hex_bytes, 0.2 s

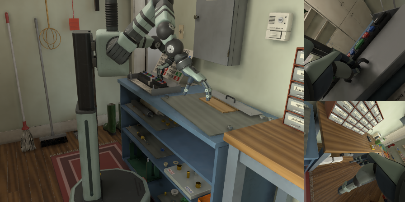R 178 318 971, 0 100 0, 88 0 -48, 81, tips 13 -10 103, 18 89 104, 3 90 105, -11 90 102. L 68 502 1976, -9 100 -3, 91 9 39, 0, tips 14 -37 103, 18 -45 106, 5 -38 102, -11 -38 102. Base. Camera 566, 0 33 94, 100 -1 0

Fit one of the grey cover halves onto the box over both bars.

800800800800800800000800800800800800800800800800800800800800800800800800800E4D80186D80B7FB79E80A8007808167F9790807800800800
